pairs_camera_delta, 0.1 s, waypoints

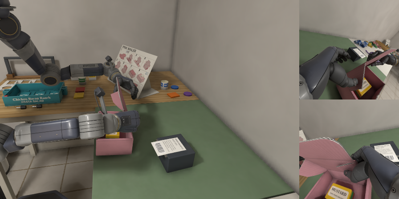R -87 71 748, -16 11 98, 98 -11 17, 4, tips 14 32 124, 21 50 123, 3 53 124, -12 56 121, -26 55 110. L -124 -25 897, -4 77 -64, -100 1 7, 66, tips 14 -7 125, 21 -88 126, 4 -88 125, -13 -89 121, -28 -91 109. Base. Camera 554, 4 -89 -45

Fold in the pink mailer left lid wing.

R: position x=-2 y=+10 z=+7 rotation rx=-0.8 ry=-1.1 rz=+1.0 grip=-4 thumb thumb_x=+6 thumb_y=+36 thumb_z=-17 index index_x=-1 index_y=-15 index_z=-8 middle middle_x=+1 middle_y=-9 middle_z=-4 ring ring_x=+0 ring_y=-3 ring_z=-1 little little_x=-1 little_y=-5 little_z=-2 | L: position x=-1 y=+3 z=-3 rotation rx=+0.3 ry=+0.9 rz=-1.1 grip=+5 thumb thumb_x=+2 thumb_y=+6 thumb_z=+0 index index_x=+0 index_y=+0 index_z=+0 middle middle_x=+0 middle_y=+0 middle_z=+0 ring ring_x=+0 ring_y=+0 ring_z=+0 little little_x=+0 little_y=+0 little_z=+0 | base forward=+0 left=+0 turn_left=+0.0
